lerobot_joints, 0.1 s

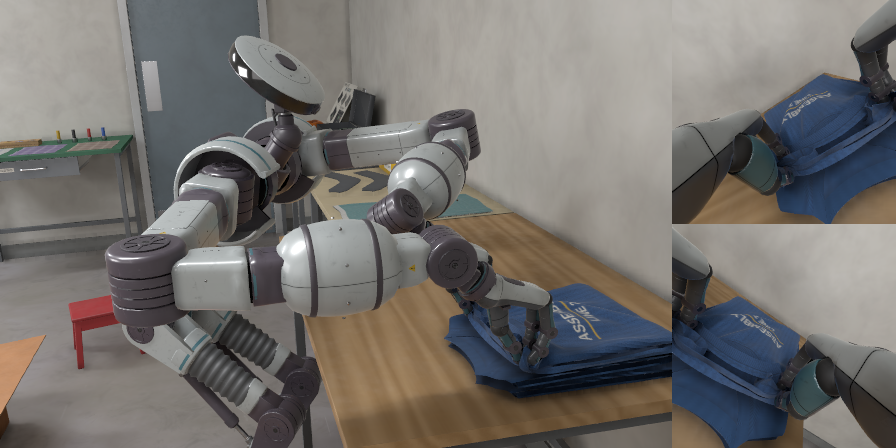R joints 117 84 -81 109 90 -42 -1, 726 -443 72, 16 8 -98, 89 42 18, 0, tips 22 45 153, 30 64 155, 8 62 155. L joints 135 -6 -99 100 -119 110 -52, 633 -257 70, 16 8 -98, -89 -43 -18, 0, tips 22 -45 153, 31 -67 155, 3 -60 154. Torso joints 274. Base. Camera 678 -1487 608, -24 93 -28, 97 24 -5
{"right_j1.pos": 116.9, "right_j2.pos": 84.4, "right_j3.pos": -81.2, "right_j4.pos": 109.5, "right_j5.pos": 89.8, "right_j6.pos": -42.3, "right_j7.pos": -0.8, "right_grip.pos": 0, "right_thumb_x.pos": 22.2, "right_thumb_y.pos": 45.0, "right_thumb_z.pos": 153.4, "right_index_x.pos": 30.3, "right_index_y.pos": 64.5, "right_index_z.pos": 154.9, "right_middle_x.pos": 8.4, "right_middle_y.pos": 62.1, "right_middle_z.pos": 155.3, "left_j1.pos": 135.2, "left_j2.pos": -6.3, "left_j3.pos": -98.7, "left_j4.pos": 100.5, "left_j5.pos": -119.2, "left_j6.pos": 110.3, "left_j7.pos": -51.8, "left_grip.pos": 0, "left_thumb_x.pos": 22.5, "left_thumb_y.pos": -45.4, "left_thumb_z.pos": 153.4, "left_index_x.pos": 31.5, "left_index_y.pos": -66.9, "left_index_z.pos": 155.4, "left_middle_x.pos": 3.3, "left_middle_y.pos": -60.2, "left_middle_z.pos": 154.3, "t1.pos": 273.9, "forward.pos": 0.0, "left.pos": 0.0, "turn_left.pos": 0.0}

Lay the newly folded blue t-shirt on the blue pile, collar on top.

{"right_j1.pos": 116.9, "right_j2.pos": 84.5, "right_j3.pos": -81.2, "right_j4.pos": 109.5, "right_j5.pos": 89.9, "right_j6.pos": -42.4, "right_j7.pos": -0.9, "right_grip.pos": 0, "right_thumb_x.pos": 24.2, "right_thumb_y.pos": 73.0, "right_thumb_z.pos": 142.4, "right_index_x.pos": 29.3, "right_index_y.pos": 49.5, "right_index_z.pos": 147.9, "right_middle_x.pos": 6.4, "right_middle_y.pos": 55.1, "right_middle_z.pos": 150.3, "left_j1.pos": 134.9, "left_j2.pos": -6.2, "left_j3.pos": -98.2, "left_j4.pos": 100.3, "left_j5.pos": -118.5, "left_j6.pos": 110.0, "left_j7.pos": -52.1, "left_grip.pos": 0, "left_thumb_x.pos": 24.5, "left_thumb_y.pos": -72.4, "left_thumb_z.pos": 142.4, "left_index_x.pos": 29.5, "left_index_y.pos": -49.9, "left_index_z.pos": 147.4, "left_middle_x.pos": 6.3, "left_middle_y.pos": -55.2, "left_middle_z.pos": 150.3, "t1.pos": 273.7, "forward.pos": 0.0, "left.pos": 0.0, "turn_left.pos": 0.0}
